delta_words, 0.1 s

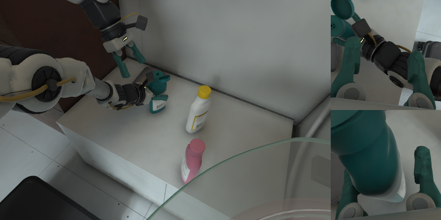R -8 526 506, 68 45 58, 64 0 -76, 70. L -78 350 434, 43 87 -24, -49 0 -87, 62. Camera 639, 3 78 62, 100 -4 0

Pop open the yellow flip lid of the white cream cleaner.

R left 2 up 1 near 2 L right 0
